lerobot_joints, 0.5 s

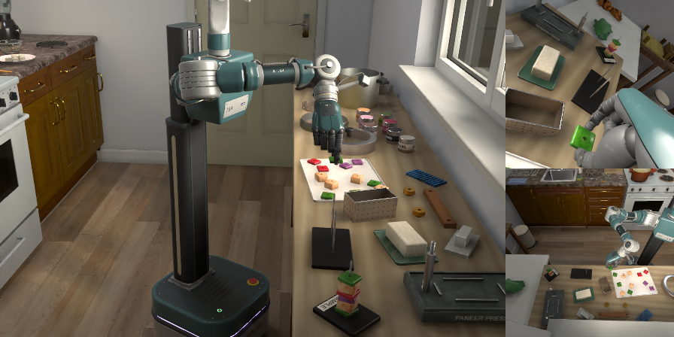R joints 114 46 -105 97 70 -97 107, 603 -241 1003, 8 5 -100, 52 -85 0, 15, tips 15 25 124, 15 66 125, 6 45 62, -10 42 56, -22 42 51. Torso joints 587. Base. Camera 1142 -1424 1500, -51 77 -38, 83 56 1
{"j1.pos": 114.4, "j2.pos": 45.6, "j3.pos": -105.1, "j4.pos": 96.6, "j5.pos": 69.8, "j6.pos": -96.8, "j7.pos": 106.9, "grip.pos": 16, "thumb_x.pos": 15.0, "thumb_y.pos": 25.4, "thumb_z.pos": 124.5, "index_x.pos": 15.4, "index_y.pos": 66.4, "index_z.pos": 125.4, "middle_x.pos": 6.4, "middle_y.pos": 45.3, "middle_z.pos": 62.4, "ring_x.pos": -10.2, "ring_y.pos": 42.3, "ring_z.pos": 56.2, "little_x.pos": -22.0, "little_y.pos": 41.8, "little_z.pos": 51.1, "t1.pos": 587.3, "forward.pos": 0.0, "left.pos": 0.0, "turn_left.pos": 0.0}

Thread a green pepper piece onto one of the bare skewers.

{"j1.pos": 114.5, "j2.pos": 49.7, "j3.pos": -103.7, "j4.pos": 78.5, "j5.pos": 67.1, "j6.pos": -91.1, "j7.pos": 87.8, "grip.pos": 0, "thumb_x.pos": 15.9, "thumb_y.pos": 36.6, "thumb_z.pos": 122.1, "index_x.pos": 16.7, "index_y.pos": 55.8, "index_z.pos": 123.3, "middle_x.pos": 6.4, "middle_y.pos": 45.3, "middle_z.pos": 62.3, "ring_x.pos": -10.6, "ring_y.pos": 41.8, "ring_z.pos": 56.7, "little_x.pos": -21.4, "little_y.pos": 41.4, "little_z.pos": 51.2, "t1.pos": 587.1, "forward.pos": 0.0, "left.pos": 0.0, "turn_left.pos": 0.0}
